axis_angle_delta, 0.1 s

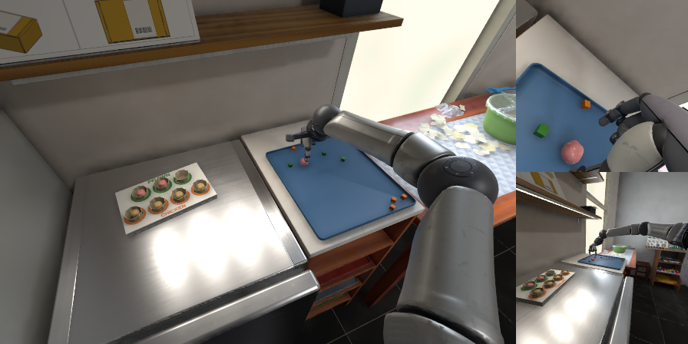R 618 -396 65, 0 0 -100, 94 -35 0, 38, tips 13 5 105, 13 74 105, 5 37 62, -9 34 55. Base. Camera 126 -34 562, 65 -27 -71, -38 -92 0

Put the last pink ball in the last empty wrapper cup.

position: -0.1 -0.6 -0.2; rotation: -0.95 0.30 0.11 0.3; thumb: 0.0 0.1 0.0; index: 0.0 0.0 0.0; middle: 0.0 0.0 0.0; ring: 0.0 0.0 0.0
base: 0.0 0.0 0.0
